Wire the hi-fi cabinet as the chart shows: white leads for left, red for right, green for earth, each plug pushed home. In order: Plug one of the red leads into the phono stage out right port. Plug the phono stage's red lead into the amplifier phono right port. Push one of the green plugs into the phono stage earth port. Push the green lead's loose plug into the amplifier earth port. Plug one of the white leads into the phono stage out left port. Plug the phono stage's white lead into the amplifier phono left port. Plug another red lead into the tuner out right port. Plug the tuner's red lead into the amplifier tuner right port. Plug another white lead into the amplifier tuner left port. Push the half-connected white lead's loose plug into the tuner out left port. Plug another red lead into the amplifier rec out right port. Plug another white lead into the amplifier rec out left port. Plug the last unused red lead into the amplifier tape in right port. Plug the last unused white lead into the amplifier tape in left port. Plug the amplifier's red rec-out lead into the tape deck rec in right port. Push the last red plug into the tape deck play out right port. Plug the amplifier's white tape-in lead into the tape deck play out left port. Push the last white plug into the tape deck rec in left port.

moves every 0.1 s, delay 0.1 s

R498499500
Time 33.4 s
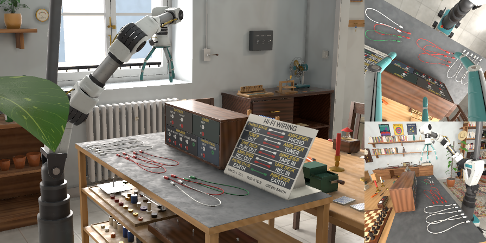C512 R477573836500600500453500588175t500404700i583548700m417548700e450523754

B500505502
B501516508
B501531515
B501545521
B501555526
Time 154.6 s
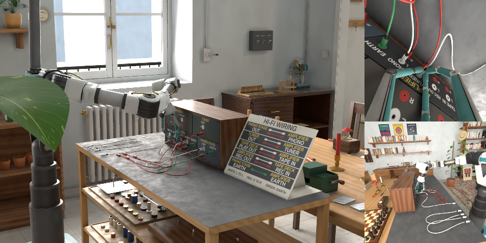C512 R493659889527595515435507576004t500487698i504504696m495504698e463598790

Rm535479478
R506497504i468480481
Rt500530487
R504498504t500522491i474483486m525482485
R500498502t500508498i491494497m508494496
R497498499t500499500i500500501m499500500
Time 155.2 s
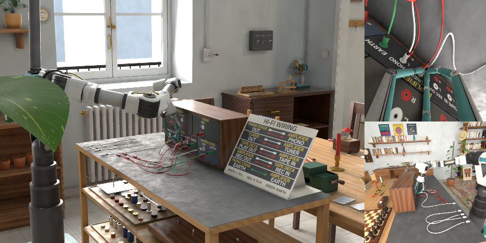C512 R494659889527595515436507576004t500490697i506506697m498506697e463598790

R494494498t500499500i501500500m498501500
R491489496500499500500t500498500i500500499m498501500
R487481494500494500500
R482475493500487500500i502501500m496501500
R474472491500473499500t500498501i504501501m493501501
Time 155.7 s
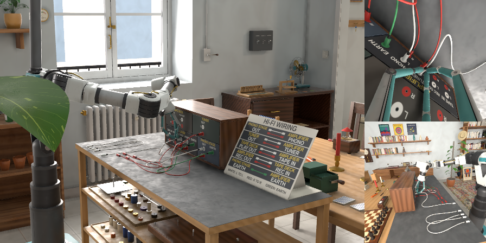C512 R491654888527595517432506573009t500487697i508507697m494508698e463596787

R464471490500460499500t500498502i505501502m493501502
R455473489501448499500t500498502i505501502m495501502
R448476489501442500500t500499501m497500501e494493464
R444481490501439500500t500499500e494495470
R441485492501438500500
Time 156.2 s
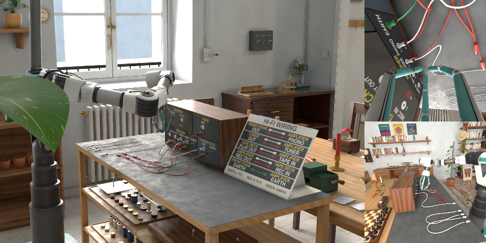C512 R476646885514594530403507524019t500484700i514508699m486508700e462594777

R440489493501437500500
R439493494501437501500
R438496495501437501500
R437499496501437501500
R436502497500436501500
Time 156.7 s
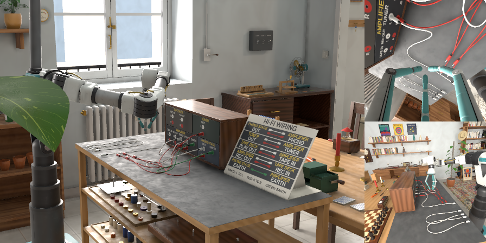C512 R451642882487594531418507444020t500484699i514508699m486508700e461594773

R435505498500436501500
R436509499500437501500
R436512499500437501500
R436517499500437501500
R436521499500438502500e499514553
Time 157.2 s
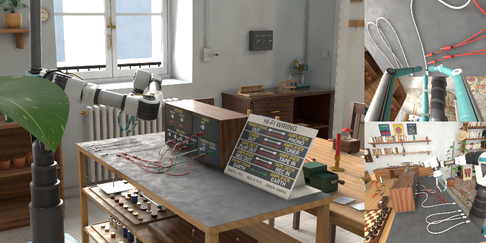C512 R425646880467594510489507401020t500484699i514508699m486508700e462599786

R441526499500441502500
R448529499500448501500
R459532499500462501500
R468533498500476500500
R479529498500488500500
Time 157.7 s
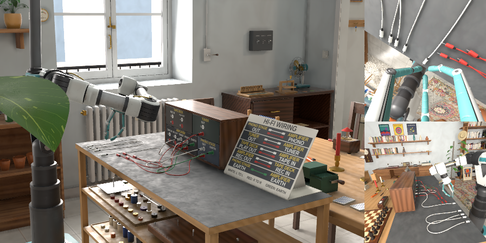C512 R404657878467593486556507417020t500484699i514508699m486508700e461605806

R487522498
R493515498
R495510498
hold
hold
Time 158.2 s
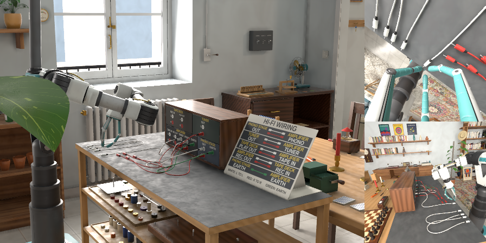C512 R400665877468593483561507421020t500484699i514508699m486508700e459610808

hold
hold
R500515501500501500500
R501530501500502500500
R501537501
R501533501
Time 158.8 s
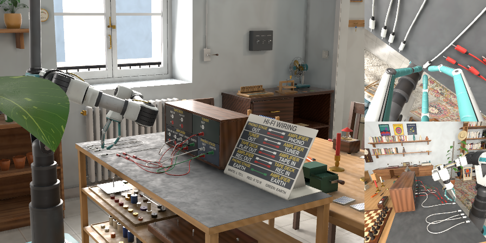C512 R400669877468593484561507421020t500484699i514508699m486508700e458611808

R499522501
hold
Ri503501502
Ri506501503
Ri508502504
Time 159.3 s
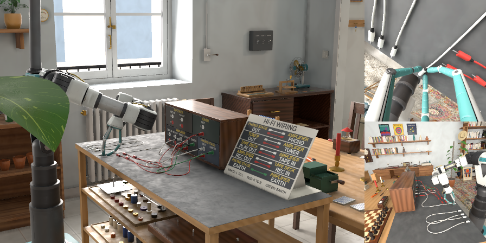C512 R401677877468593484560507420016t500484699i508507697m486508700e457615806

Ri510502504
Rt500502500i506500504m503498500
Rt500505500i502499503m505497500
hold
Rt500499500i501499503
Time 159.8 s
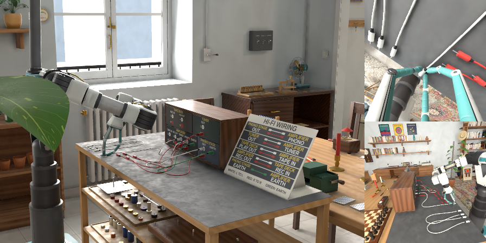C512 R401677877468593484560507420011t500486700i507506697m489506700e457615806

Rt500512495i491492496m515491493
Rt500525489i478484488m529483484
R498501499t500535484i468479480m537477477
R498495499t500533485i468478480m534477479
R499488499499501500500
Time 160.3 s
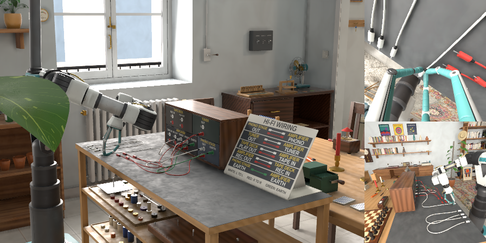C512 R401677877468593484560507420004t500488698i503505696m495505697e457615806

R501480498499505500500i470477481m533476479
R506472496500513500500t500525490i479482487m525480486
R517465489500527500500t500522491i482483489m521482488
R528460480500541500500
R540457472500552500500
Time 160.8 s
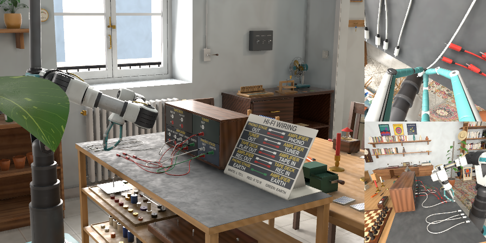C512 R404668876465593490545507411005t500488698i503505696m494505698e459612802

R549458466500558500500
R556460463500561500500
R560462461500562500500
R564465461500562500500i482482489m521481488
R566467461500563500500t500524491i480481488m523480487
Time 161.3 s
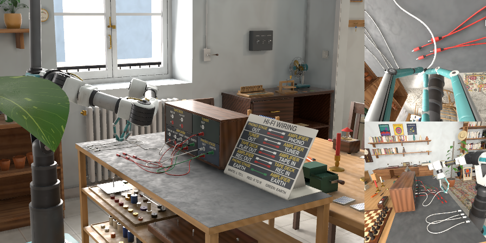C512 R425653864469593518468507405005t500488698i503505696m494505698e458601768

R568469461500563500500t500527489i476479485m526478484
R569470461500563500500t500531487i473477482m530476481
R571472462500562500500t500533485i472476480m532475479
R573473464500562500500
R576475466500563500500t500532486i473475481
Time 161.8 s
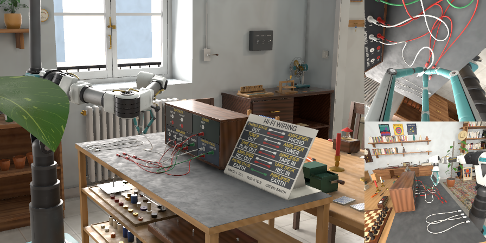C512 R454642850493593535408507462004t500488698i502504696m494504698e446588740

R578477468500563500500
R580479471499563499500m531474480
R581481474499562499500t500529488i476477484m527476483e507494507
R577484481499557499500t500531486i472481482m535479479e515500518
R572487487500550499500t500533485i470480481m537479477
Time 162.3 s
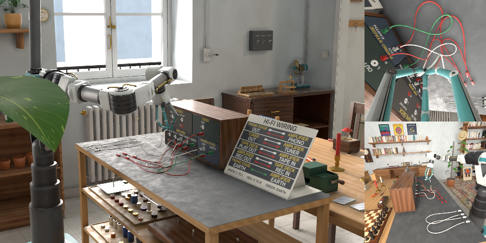C512 R491633837523594527414507550004t500488698i502505696m494504698e444582736

R561492495500536499500
R552496500500522499500m536478478
R538498504499511499500
R526500505t500528488i474481484m533479481
R516500505t500522492i481485490m525484487
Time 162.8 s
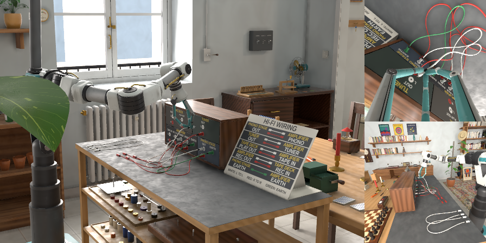C512 R511632836530594518434507575004t500488698i502505696m494505698e449584745

R509499504
R504498503i481485489
R501498502
hold
hold
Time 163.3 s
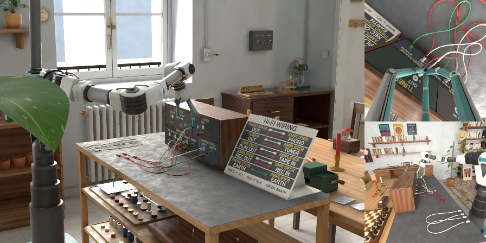C512 R514632837531593517435508575005t500488698i502506696m494505698e451585748

hold
hold
hold
hold
R501499502498498501500
R505499503497495502500
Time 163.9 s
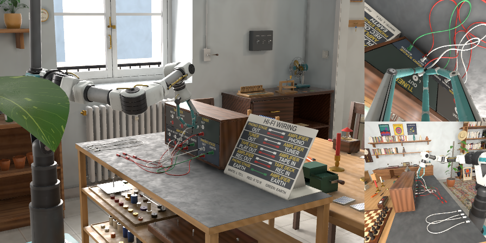C512 R515632837531593517435508575005t500488698i502506696m494505698e452585748

R508499506497495502500
R510499507498497502500
R510498507
R510498507
R512498507
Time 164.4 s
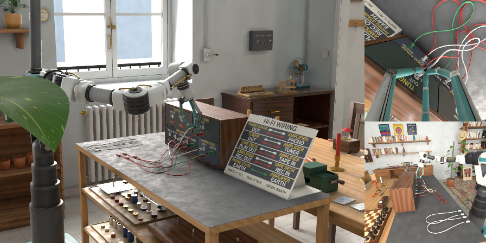C512 R518632839528595516431508572005t500488698i502506696m494505698e454586753

R513497508t500524490i478483487m526483485
R511498508t500527489i473480484m530480483
Rt500529487i468477480m532477480
R507498506t500530487m534476478
hold
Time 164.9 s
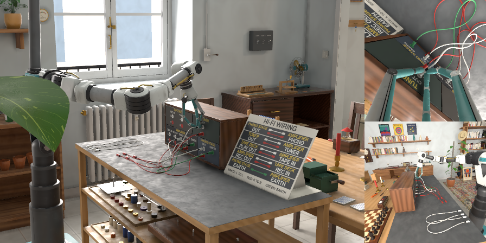C512 R520632840527595515431508572005t500490697i505507697m497507698e456586756

Rt500529487
hold
hold
R503500504
hold
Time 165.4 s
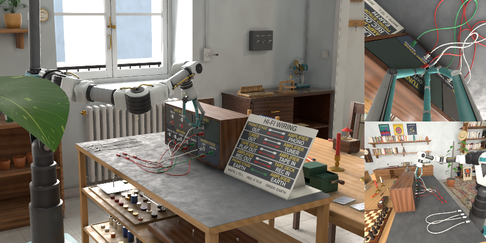C512 R521632840527595515431508572005t500492696i508507697m500507697e456586757

R503501504
R504501505
R505501506
R506501506
hold
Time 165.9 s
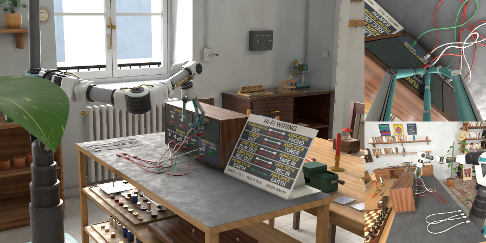C512 R521632840527595515432508572005t500492696i508507698m500508697e456586757

hold
R503500504
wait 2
R500499502t500514495i481487491m516487491
R497498500t500499500i500500501m500500501
R494494498i501500500m499501500
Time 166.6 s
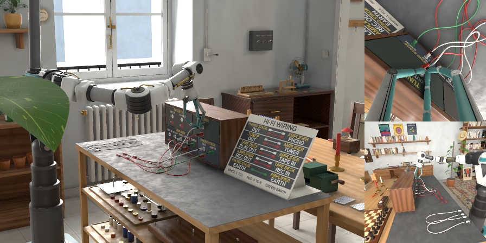C512 R522632841527595515432508572005t500492696i508508698m500507697e456586757

R490488496t500498500i501500499m498501500
R483480493500498499500
R475473491500494499500t500497501i501500500m496501500
R461468490501486500500t500496502i503500501m491501501
R447467493501477500500t500496503m490500502
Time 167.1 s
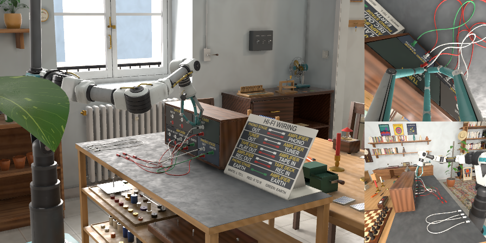C512 R518628839528595516430509571009t500490696i510508698m497509697e455584754

R433473499501468500500t500497502i503500501
R423482506501461500500t500498501i502500501m496500501
R419495515501456500500t500498501
R419507521501454501500
R422518527501454501500e492504488
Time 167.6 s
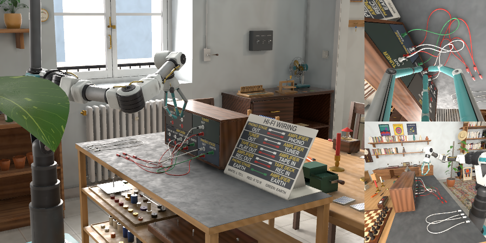C512 R490619841518594529405509531020t500484700i514508699m486509699e448582742

R425527530501454501500e497506496
R429535532501455502500
R433542533501457502500
R438550533501459502500
R443555532501461502500
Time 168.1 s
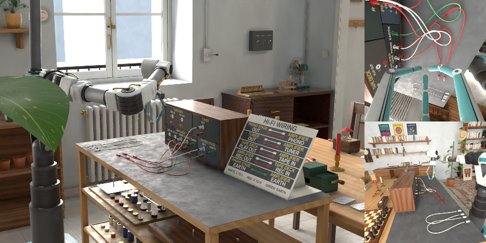C512 R461631853497594534404508472020t500483700i514508699m486509699e449587745

R451560529501465501500
R459562526502470501500
R469559519501480501500
R478552514
R487540508
